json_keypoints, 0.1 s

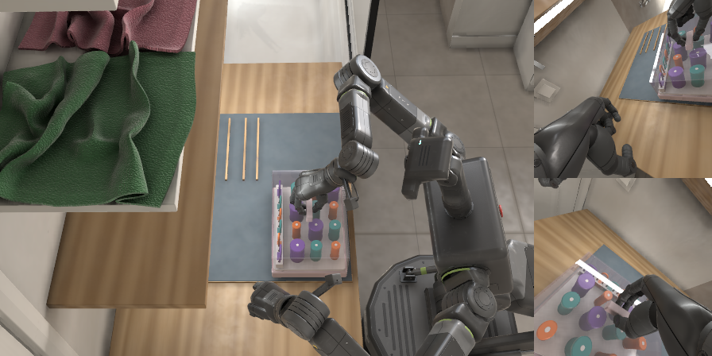R 482 -10 991, 1 -1 -100, 100 0 1, 11, tips 15 34 124, 24 59 125, 6 60 125, -10 43 56, -22 42 51. L 565 273 1025, 0 0 -100, -71 71 0, 27, tips 16 -18 107, 16 -76 108, 6 -43 74, -10 -40 66, -21 -39 60. Base. Camera 533 781 2328, 3 -55 -83, -100 -2 -3
{"right": {"points": [480.4, -9.4, 1110.6, 466.2, -10.3, 990.5, 496.9, -10.3, 990.8], "thumb": [15.1, 33.8, 124.1], "index": [23.5, 59.5, 125.5], "middle": [5.8, 59.6, 125.2], "ring": [-9.9, 43.1, 55.9], "little": [-21.9, 42.0, 50.6]}, "left": {"points": [565.1, 272.8, 1145.0, 548.4, 289.3, 1025.0, 581.8, 256.0, 1025.0], "thumb": [16.4, -17.6, 106.9], "index": [16.0, -76.1, 108.2], "middle": [6.1, -43.4, 74.0], "ring": [-9.8, -39.8, 65.8], "little": [-21.1, -38.9, 59.8]}, "base": [0.0, 0.0, 0.000]}

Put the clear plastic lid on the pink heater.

{"right": {"points": [480.1, -9.0, 1109.4, 471.1, -9.8, 989.3, 491.1, -9.9, 989.5], "thumb": [16.1, 38.8, 122.6], "index": [23.1, 56.5, 125.0], "middle": [5.8, 56.6, 124.2], "ring": [-10.1, 42.6, 55.7], "little": [-21.6, 42.0, 50.5]}, "left": {"points": [565.1, 272.9, 1144.9, 548.3, 289.6, 1024.9, 581.9, 256.0, 1024.9], "thumb": [16.1, -16.9, 106.9], "index": [16.0, -76.1, 108.1], "middle": [6.1, -43.7, 73.7], "ring": [-9.9, -40.7, 64.8], "little": [-20.9, -38.8, 59.8]}}
